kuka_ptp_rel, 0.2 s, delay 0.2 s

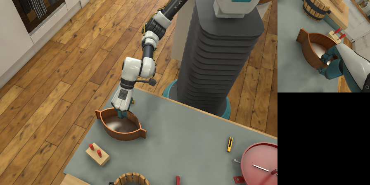R joints 17 39 86 26 -67 20, 513 -508 54, 0 0 -100, 93 -36 -1, 13, tips 14 31 124, 23 60 126, 7 59 125, -10 41 58, -22 41 53. Torso joints 352. Base. Camera 1030 -434 940, -58 -2 -81, -4 100 0

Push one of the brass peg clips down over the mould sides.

PTP_REL {A1 0.37, A2 1.59, A3 2.48, A4 1.19, A5 -2.61, A6 1.02}
GRIP(22.5)
SET_thumb({thumb_x 0.6, thumb_y -5.2, thumb_z 0.0})
SET_index({index_x 0.1, index_y 4.9, index_z 0.6})
SET_middle({middle_x -1.1, middle_y 4.4, middle_z -0.1})
SET_ring({ring_x 0.1, ring_y -0.3, ring_z 0.9})
